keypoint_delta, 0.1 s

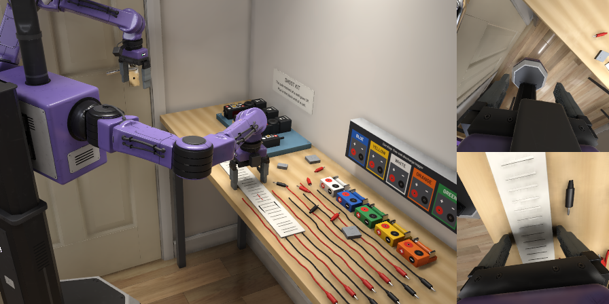R 75 810 1294, 0 100 0, 92 0 40, 94. L -321 596 1614, 0 100 0, 81 0 -58, 94. Base. Camera 823, 1 48 88, 100 -1 0

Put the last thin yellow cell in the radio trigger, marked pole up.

R500500500521500509479500491 L500500500 B500500500
